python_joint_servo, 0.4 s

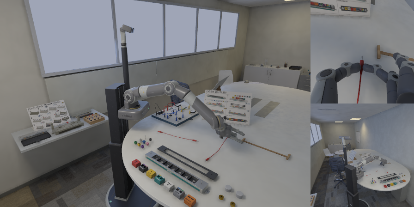R joints 14 67 -8 56 44 73 -53, 856 -51 57, 39 63 -67, 90 -40 16, 4, tips 0 -16 159, 30 95 176, 0 11 161, -30 96 176. Torso joints 973. Base. Camera 686 -1408 798, -27 90 -35, 96 28 -2
arm.servo_j([0.251, 1.174, -0.139, 0.979, 0.776, 1.275, -0.926])
arm.gripper.move(0.004)
arm.move_thumb(0.000, -0.016, 0.159)
arm.move_index(0.030, 0.095, 0.176)
arm.move_middle(0.000, 0.011, 0.161)
arm.move_ring(-0.030, 0.096, 0.176)
torso.move(0.973)
base.move(0.000, 0.000, 0.000)

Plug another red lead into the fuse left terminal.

arm.servo_j([0.188, 0.957, -0.198, 1.172, 0.754, 1.213, -0.979])
arm.gripper.move(0.000)
arm.move_thumb(0.000, 0.000, 0.148)
arm.move_middle(0.000, -0.013, 0.144)
arm.move_ring(-0.030, 0.095, 0.176)
